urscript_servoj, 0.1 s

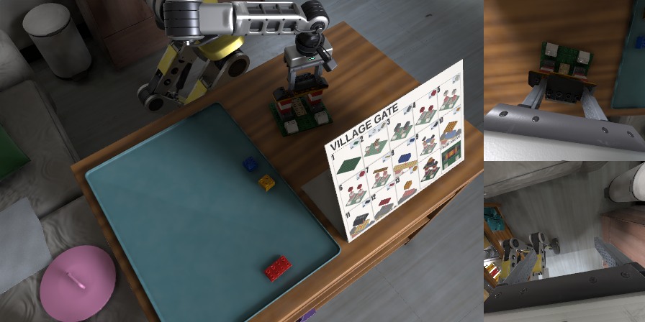R joints 43 97 -22 128 -73 103 -144, 281 -370 887, 0 0 -100, 0 -100 0, 110. L joints 149 41 45 107 51 77 -86, -114 538 924, 0 0 -100, 96 -28 0, 63. Torso joints 239. Base. Camera 404 1065 1735, -25 -44 -86, -83 56 -4
servoj([0.7452, 1.6999, -0.3906, 2.2312, -1.2698, 1.7904, -2.5184]) # right
rq_move(0) # right
servoj([2.6092, 0.7112, 0.7898, 1.8614, 0.8915, 1.3400, -1.5079]) # left
rq_move(110) # left
set_torso([0.239])
set_base([0.000, 0.000, 0.0000])

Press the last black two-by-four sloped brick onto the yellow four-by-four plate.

servoj([2.6081, 0.7142, 0.7993, 1.8775, 0.8992, 1.3223, -1.5162]) # left
rq_move(133) # left
